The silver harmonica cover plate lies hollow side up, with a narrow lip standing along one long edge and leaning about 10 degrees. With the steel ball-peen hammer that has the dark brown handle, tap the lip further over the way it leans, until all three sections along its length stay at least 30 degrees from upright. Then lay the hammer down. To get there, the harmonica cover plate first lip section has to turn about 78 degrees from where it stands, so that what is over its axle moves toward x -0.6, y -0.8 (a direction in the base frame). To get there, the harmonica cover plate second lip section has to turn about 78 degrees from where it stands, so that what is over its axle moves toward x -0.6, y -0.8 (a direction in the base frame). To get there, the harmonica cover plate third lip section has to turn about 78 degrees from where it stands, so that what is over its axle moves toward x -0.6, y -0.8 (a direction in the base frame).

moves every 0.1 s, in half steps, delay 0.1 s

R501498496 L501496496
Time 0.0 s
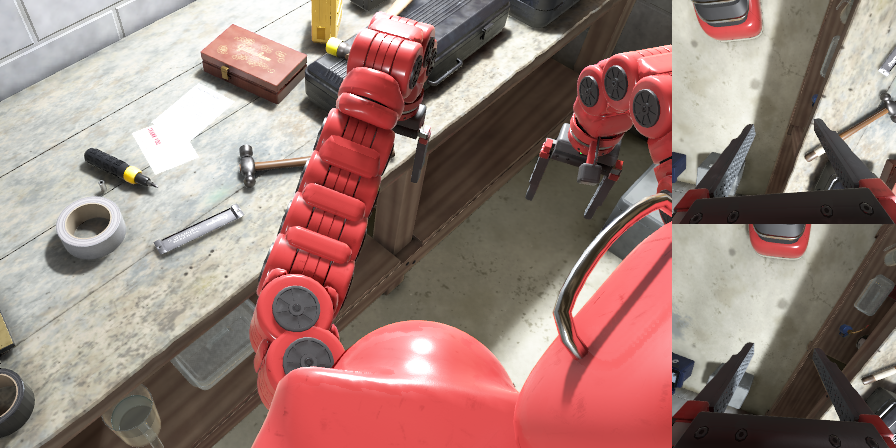C554 R590696404500600500408500540080e603633356 L526705428500600500408500540080e508643383

L501496499
L503494506504500499500
L506492520507498496500
L507488535511496494500
Re499498504 L507484552516494490500e503502520
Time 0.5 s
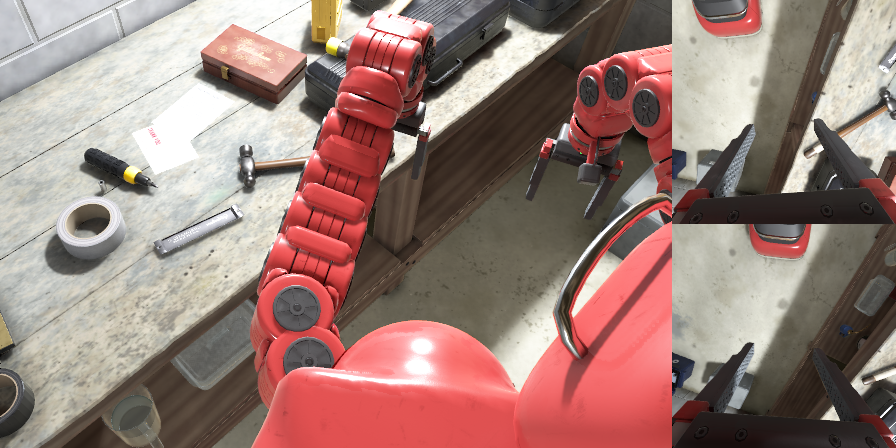C554 R590696404500600500408500540080e603633356 L527705431501600502408501539080e507643384

L505480568520492489500e498510521
Re497498503 L505480582524490485500e498514527
L500480593527488485500e497518528
L492480603531486486500e500516528
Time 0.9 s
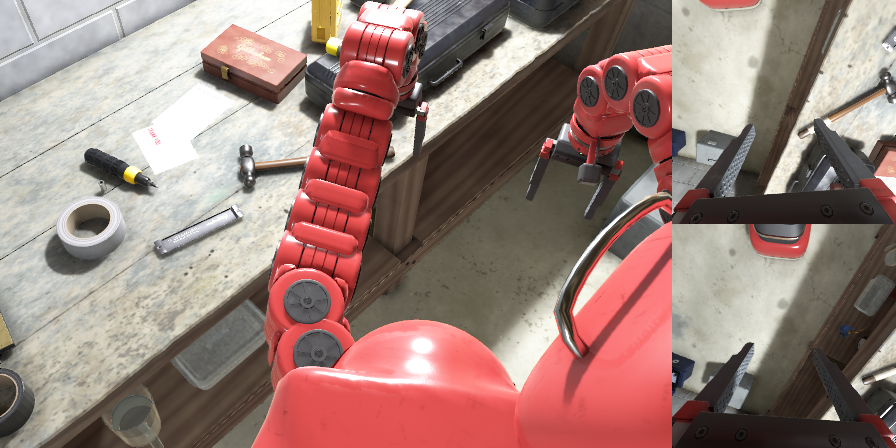C554 R591697404500600500408500540080e603633356 L527702443508599513406503535080e507644387

L484482609533484487500e501524530
Re497498503 L473486612534482489500e500532528
Re497494503 L460492610535478490500e501540527
Re497494503 L447502603535476496500e503548523
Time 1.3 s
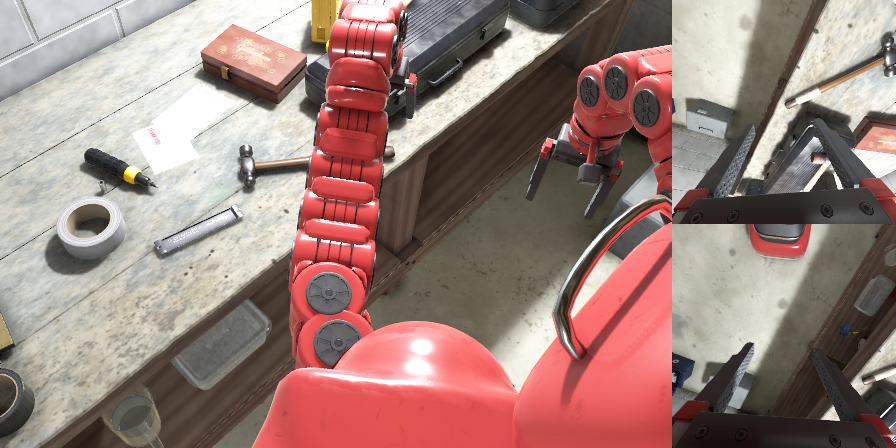C554 R591696404500600500408500540080e603633356 L524700461514594531404505527080e507647392

Re497494503 L434510596535476502500e507556518
Re496496504 L425514586534476506500e510560516
Re499498501 L416518575532476510500e511562511
L408518560531476514500e514564506
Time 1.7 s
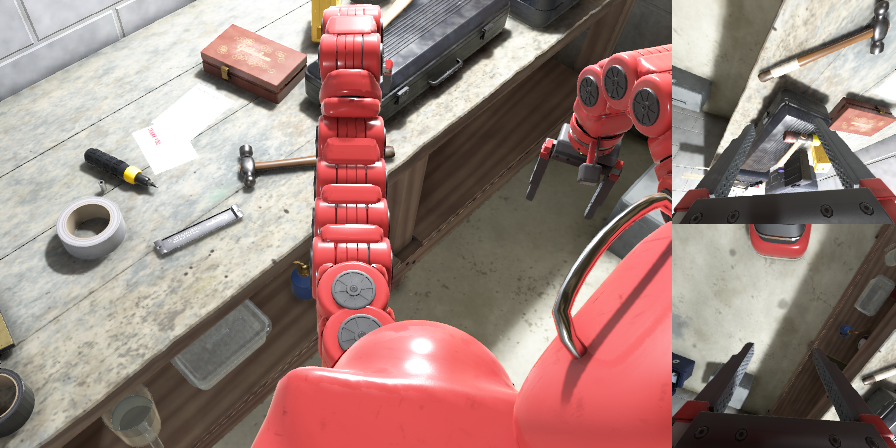C554 R591696404500600500408500540080e603632356 L514702478509587549401502514080e507654395

L405514546528476520500
L402508535527478524500
L405506521524480527500e516550493
L411500512524482527500e516550487
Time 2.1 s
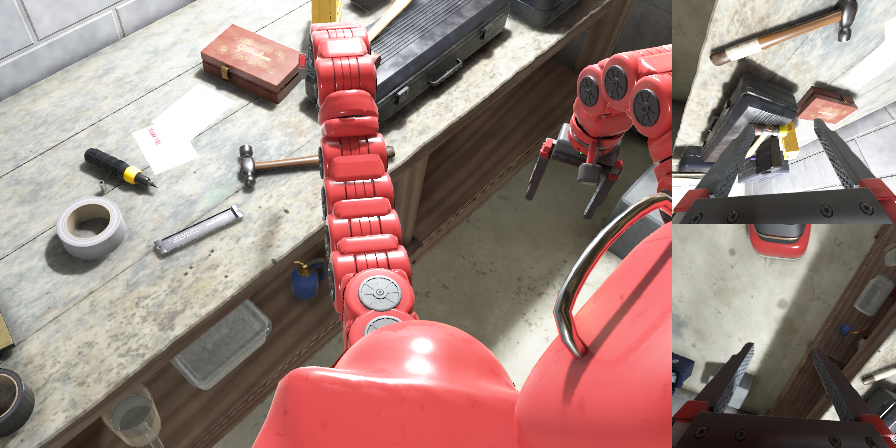C554 R590696404500600500408500540080e603633356 L497705486493578562400490501080e508663396

R501498496 L418490505521484527500e514540486
L428486498518486527500e514534486
R499498496 L438482497515490524500e511524489
L449480494513492521500
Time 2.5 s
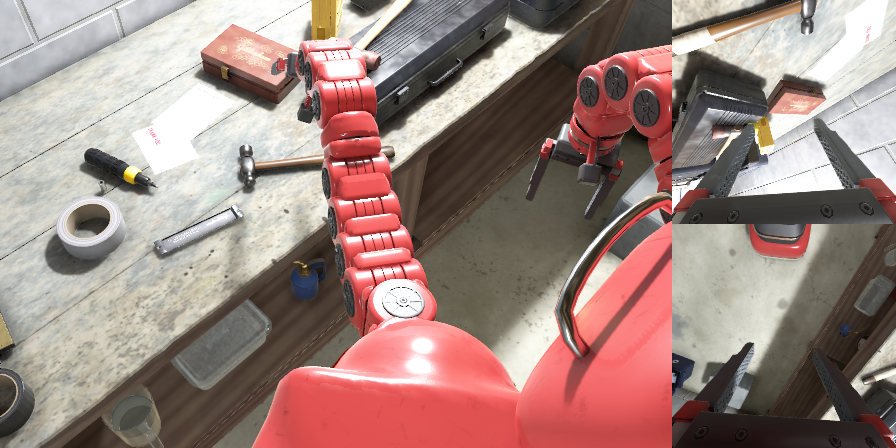C554 R590697404500600500408500540080e603633356 L484704488476568569403476491080e510671394

L463480494510494518500
L476484496507496513500
hold
hold
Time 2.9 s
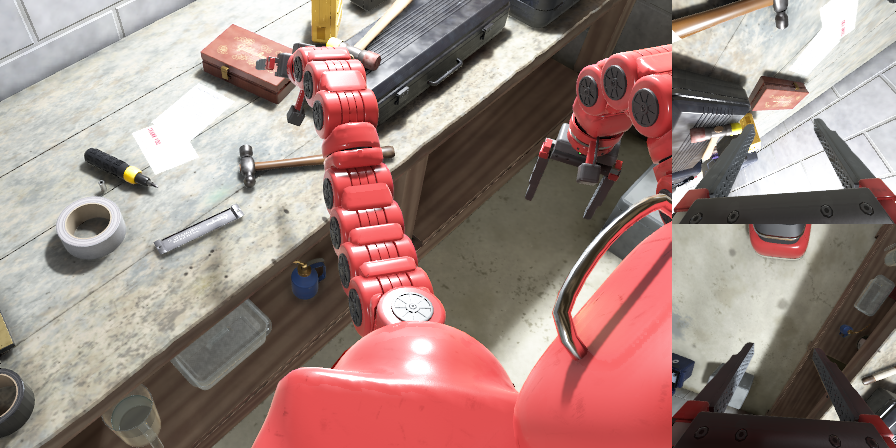C554 R590696404500600500408500540080e603633356 L478701487468562572406467486080e510674392

L499498496
hold
hold
L501496496
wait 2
L501494496
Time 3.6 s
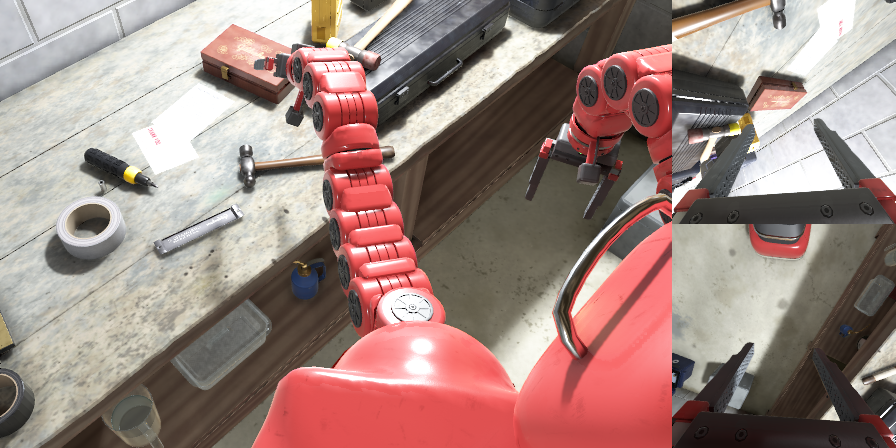C554 R590696404500600500408500540080e603633356 L477701487467562572407467486080e510675391

L503492494
hold
hold
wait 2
R501502496 L501500496
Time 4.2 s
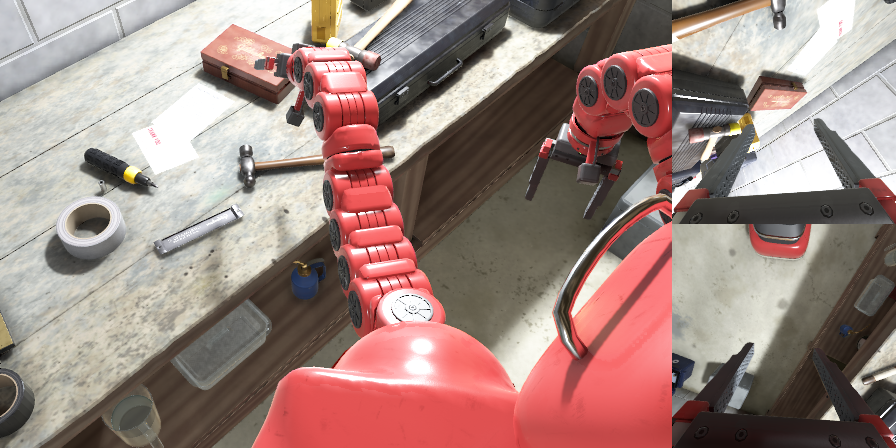C554 R590696404500600500408500540080e603633356 L477701487467562572407467486080e510675391

R501512496e500514503 L501510496e507508501
R503526497e500530503 L500524497e506522503
R501542496e500544503 L501540499e507538504
R501554496e500554503 L500554497e503550503
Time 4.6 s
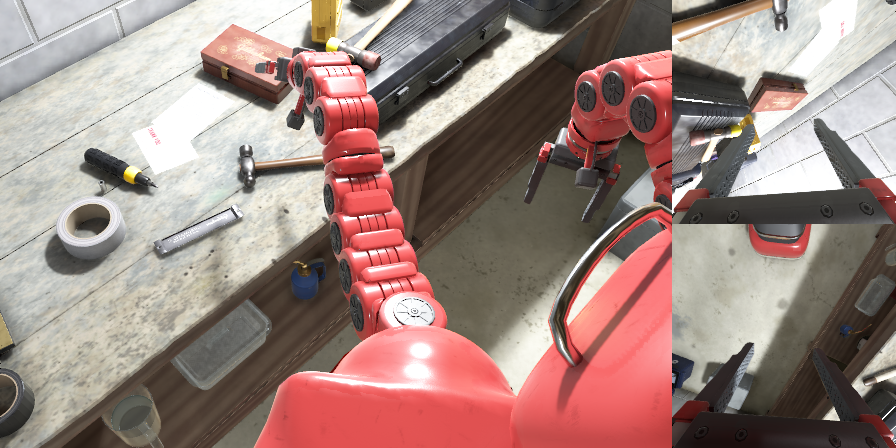C554 R590699404500600500408500540080e603635356 L478704487467562572407467486080e511676391

R501558496e500556503 L500558497e504554501
R501558496e500556503 L501558496e504554501
R501550496e499550501 L501550496e503550503
R501548496e499548501 L501546496e503548503
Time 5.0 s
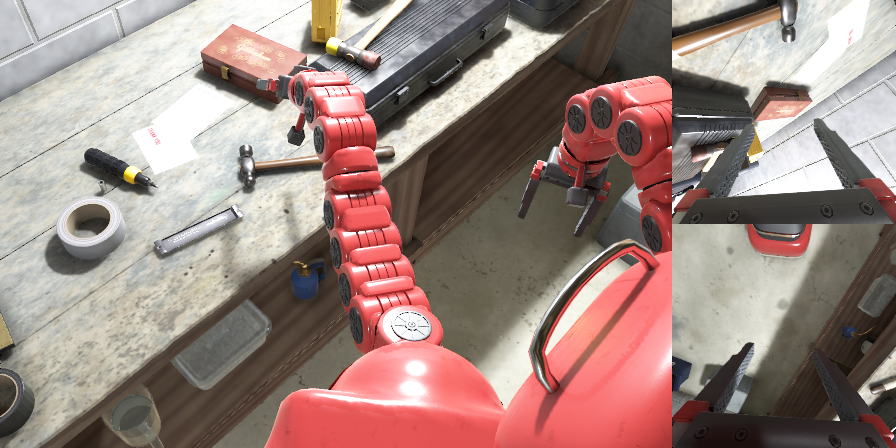C554 R590710404500600500408500540080e603644356 L478714487467562572407467486080e511686391

R501548496e499550501 L499546496e503548503
R501554496e499554504 L500552497e503552503
R501550496e499552504 L500550497e503550503
R500548497e499550504 L500548497e503548503
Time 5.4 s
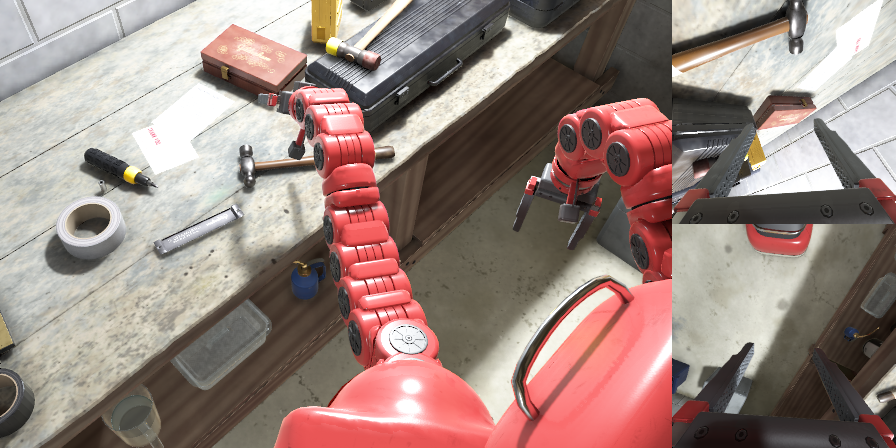C554 R590719404500600500408500540080e603653356 L478723487467562572407467486080e511695391

R500544497e497544503 L500542497e503542503
R501542496e497544503 L500540497e504542504
R501548496e499548501 L500546497e504548504
R501552496e500554503 L501552496e504552504
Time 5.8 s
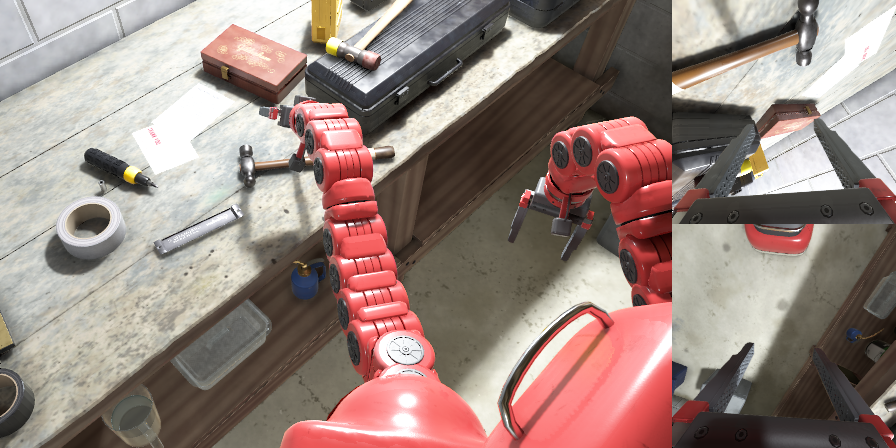C554 R590727404500600500408500540080e603662356 L477731487467562572407467486080e511703391

R500548497e497550503 L501548496e503548503
R501540499e497542503 L501538499e504540504
R501526496e497530503 L501522499e504530504
L500510497
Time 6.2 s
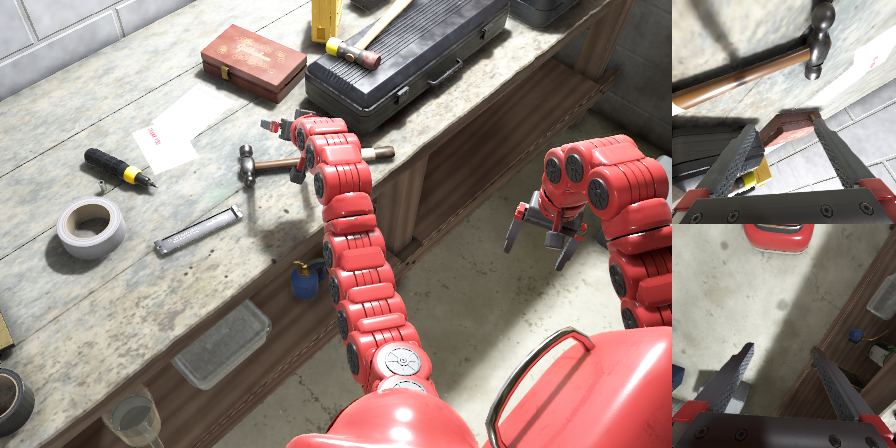C554 R590735404500600500408500540080e603670356 L478739487467562572407467486080e511711391

R501502496
hold
hold
hold
L499528504
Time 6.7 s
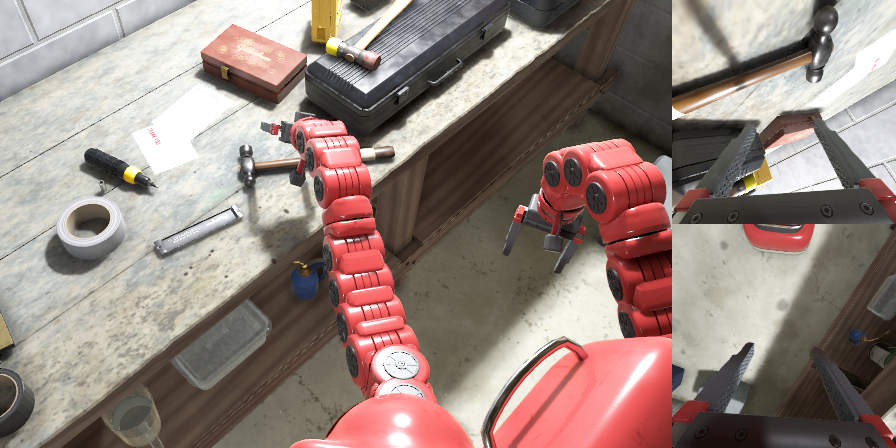C554 R590736404500600500408500540080e603672356 L477740487467562572407467486080e511714391

L496554510
L494572508
L497564500501498501500
L506542475
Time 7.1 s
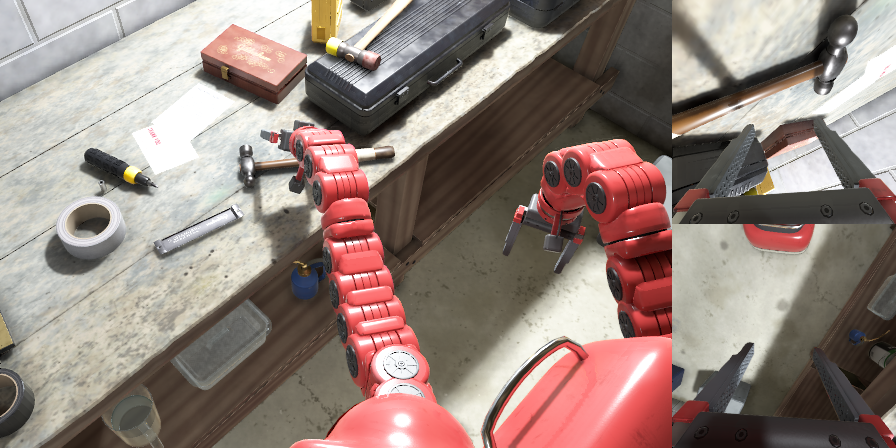C554 R590736404500600500408500540080e603672356 L477749488467562571407467486080e511716392

L514522449500496500500
L519504428500494500500
L517500418499492499500
L515502412499490499500
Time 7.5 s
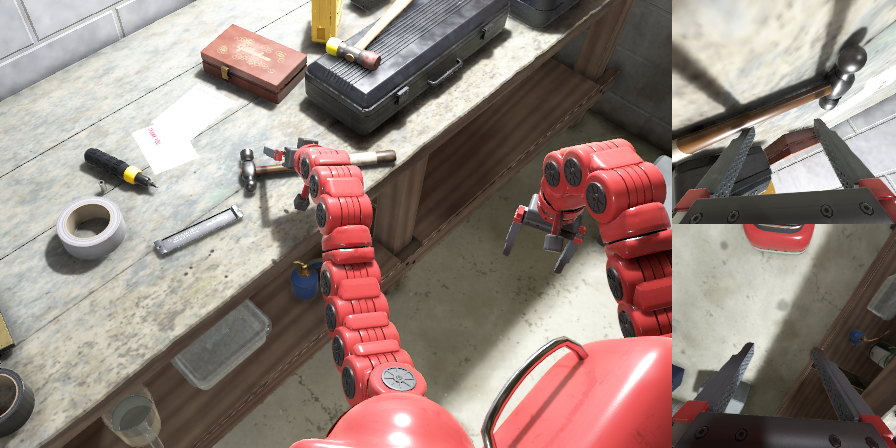C554 R590736404500600500408500540080e603672356 L478753480465561571407467483079e510727386

L509504415499488496500
L500508418501482490500
L495510424506476483500
L489512429509472477500
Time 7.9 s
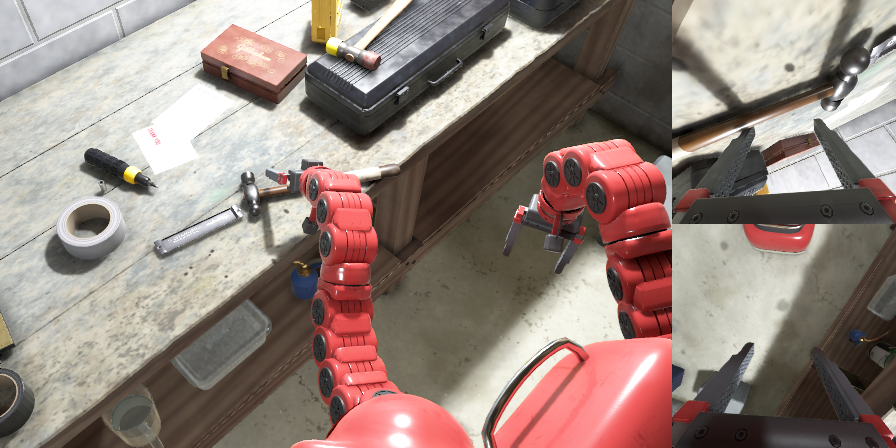C554 R591736403500600500408500540080e603672356 L480753466462562569407471476079e506735377

L486514432510470476487
L485514436511468475500
L486514438511468475467
L483514438510468476500
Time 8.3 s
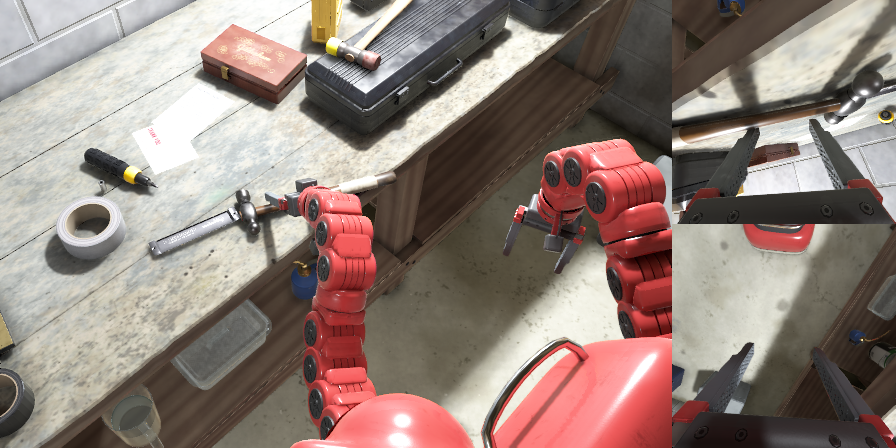C554 R590736404500600500408500540080e603672356 L478756455460563567410487459060e503741370

L480512438507472479500
L486514452504480484500
hold
hold
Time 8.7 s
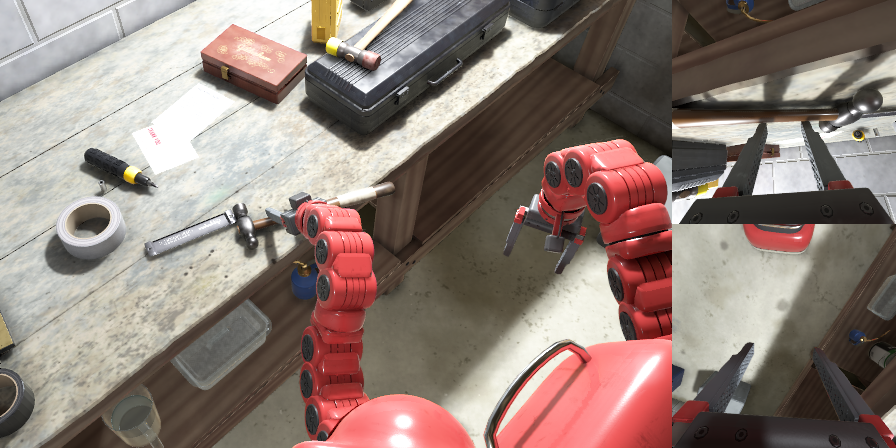C554 R591736403500600500408500540080e603672356 L477755447457562566416499447045e502744365

hold
hold
L496492493494494494515
L496472493496492493500
L497462492497482492500
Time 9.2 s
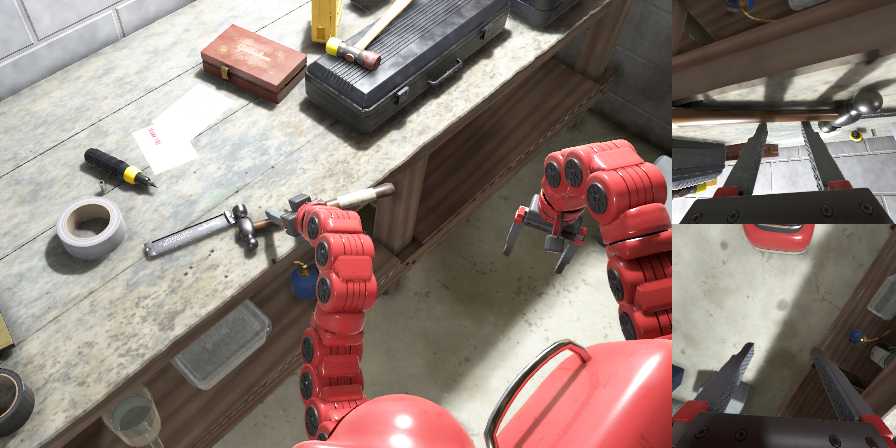C554 R591736403500600500408500540080e603672356 L476755447457562565416499446045e502745365

L501464493500472492500
L506480492499464490500
R503498497 L507490490497458489500
L507492490499458490500
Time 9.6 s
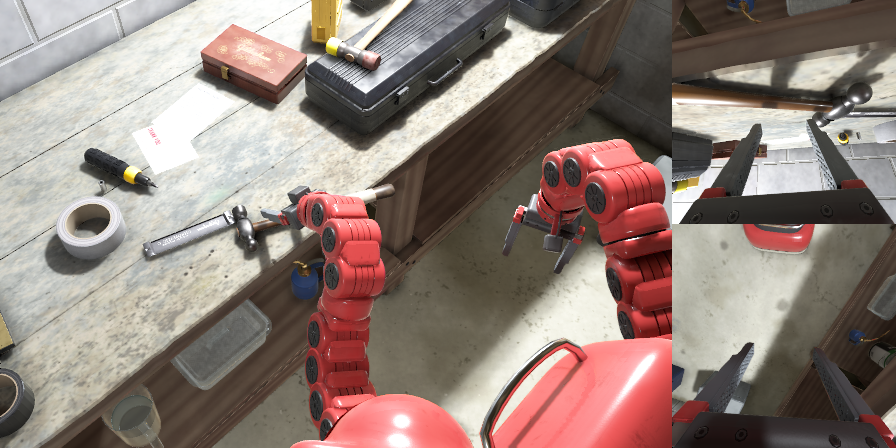C554 R590736403500600500408500540080e603672356 L476751445452566558424502435059e506739370

L506496489499456490500
L507496487499456490500
L509494489500456489500
L510498487497458489500
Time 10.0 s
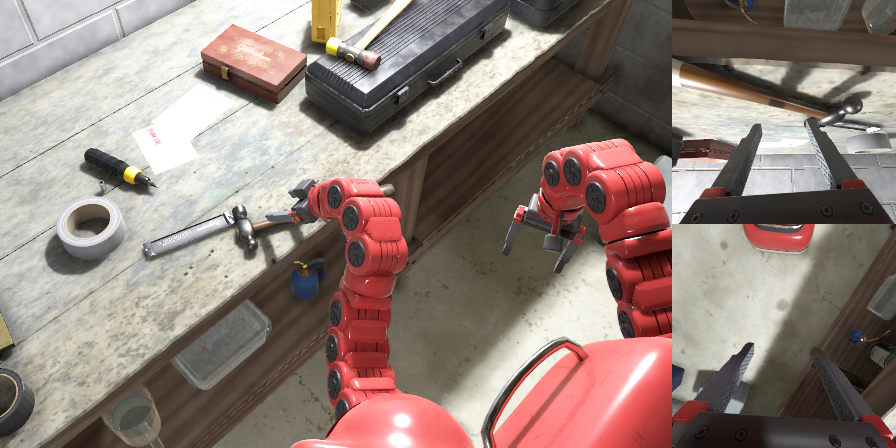C554 R590736404500600500408500540080e603672356 L477750444443570544443506418059e515733376

L510496487499458490500
L510496487499458490500
L510500487499460490500
L510508490500470492500
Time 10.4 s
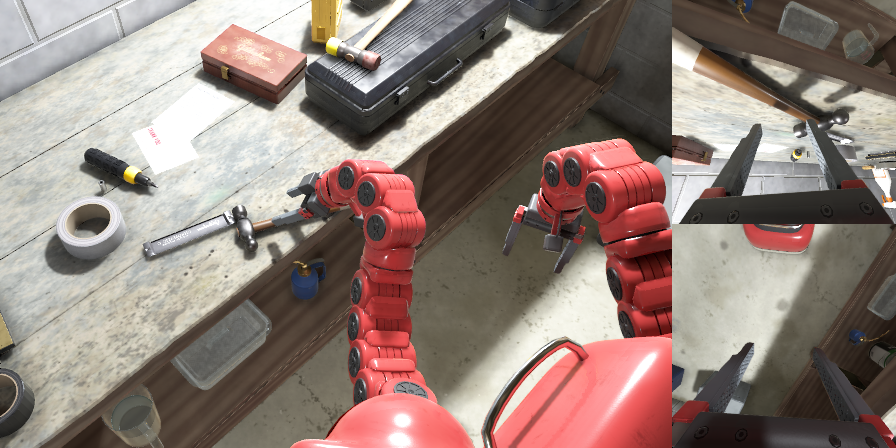C554 R590736404500600500408500540080e603672356 L478751443439574528466508406059e523726382

L506520492499480496500
L503530494
L501534496500496500500
L500524497
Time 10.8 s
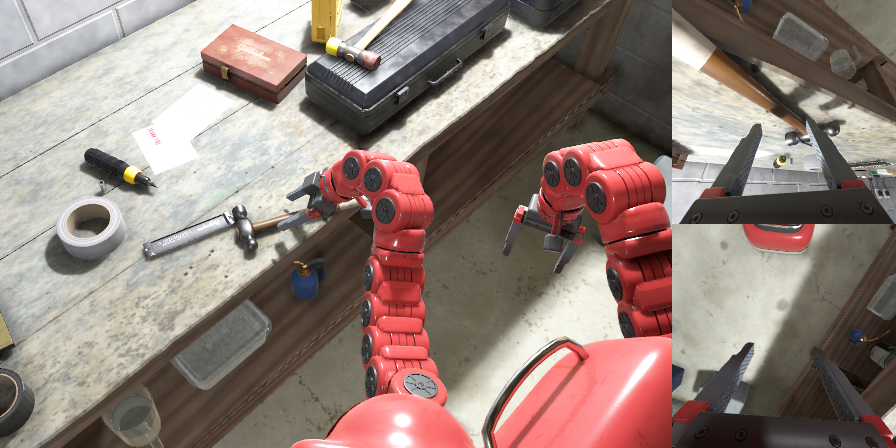C554 R590736404500600500408500540080e603672356 L479754442438576519480508402059e527723385

L501512499
hold
L501498499500500500460
L501496499500500500460
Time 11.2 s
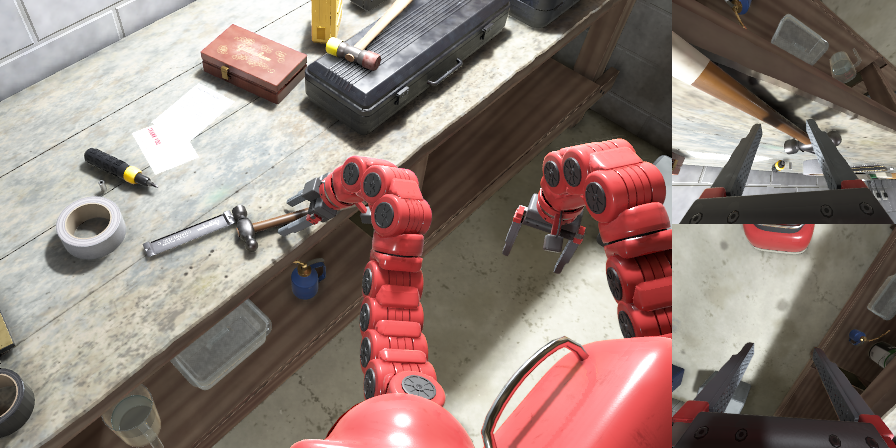C554 R590736404500600500408500540080e603672356 L479757442438576519480508402059e527726385

L500496497500500500460
L500496497500500500460
L500496497500500500461
hold
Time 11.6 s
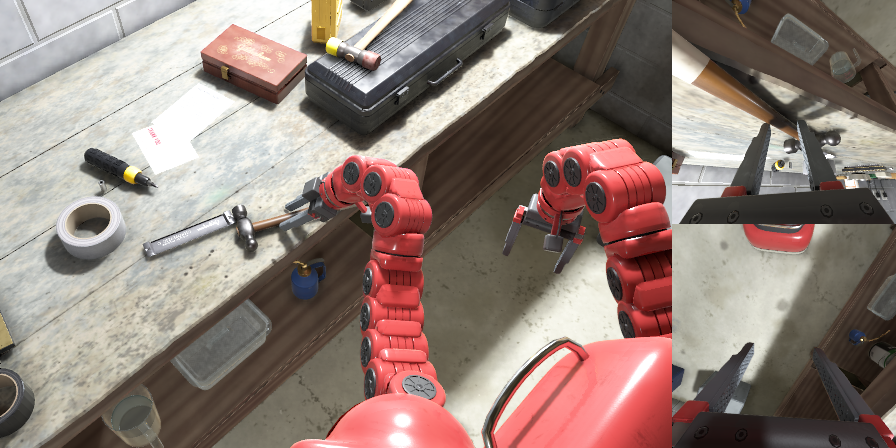C554 R590736404500600500408500540080e603672356 L479757442438576519481508402032e527725385

hold
hold
hold
hold
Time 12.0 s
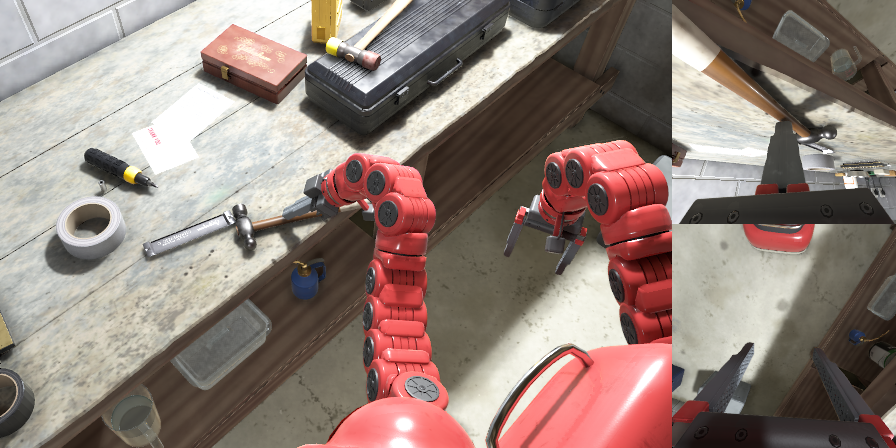C554 R591736403500600500408500540080e603672356 L480754441437575520481510402000e528724385

hold
L497508500
L497492500496498496540
L493488499496492496540e508460511
L487486496496484496540e515442513
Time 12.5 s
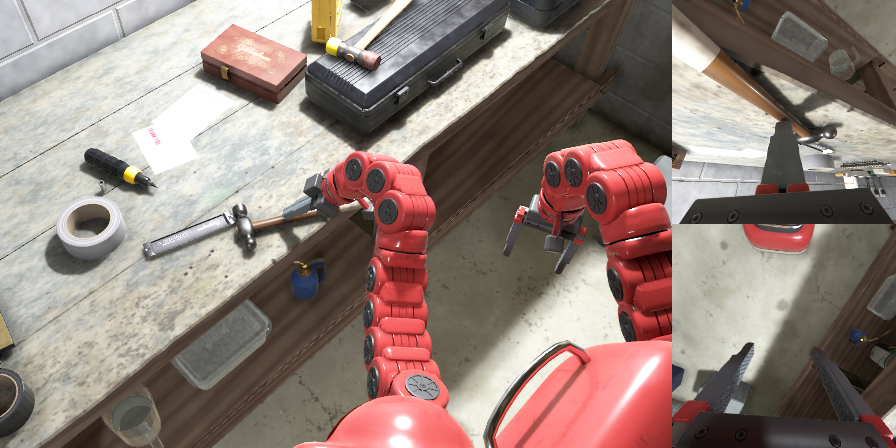C554 R591736404500600500408500540080e603672356 L480754442437576518481508402000e528724385

L484488490496478496540e524426518
L486492489496474496533e528414526
L487498487496472496500e521414530
L490500490496474496500e510418533
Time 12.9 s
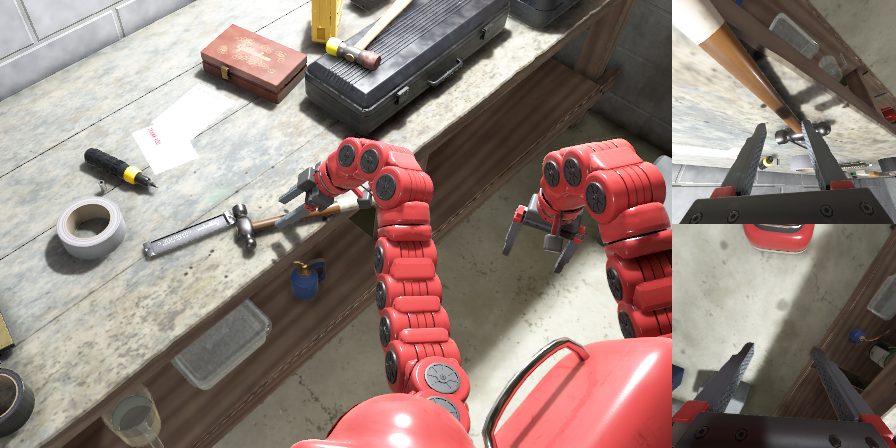C554 R590736404500600500408500540080e603672356 L476753441437578508495506400051e531713388

L492504491496480499500e500440528
L493510493497488500500e493468518
L497518494
L499520496501498499500
